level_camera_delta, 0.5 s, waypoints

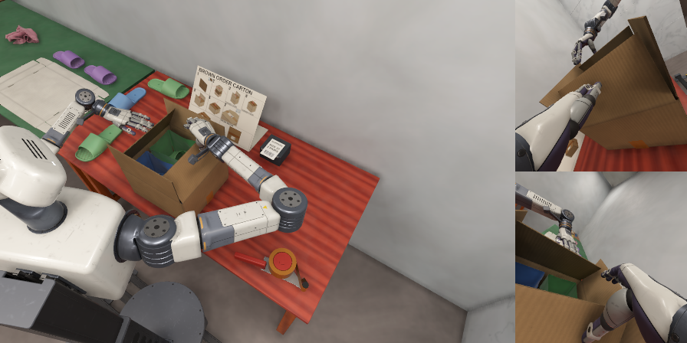R -219 876 790, -33 84 43, -51 -54 67, 96, tips 13 -15 122, 21 105 125, 4 106 126, -13 106 122, -28 103 103. L -501 965 879, 32 95 -6, -93 33 18, 29, tips 56 -104 75, 27 -143 97, 3 -152 103, -17 -142 101, -40 -123 85. Base. Camera 1200, 3 81 59, 100 -3 0

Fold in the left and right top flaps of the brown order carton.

R452560533476500482493t506509503i500501500m500500500r500500500l500501500 L540537475502501510502t500500500i500500500m503497497r500497496l500499499 B500500500
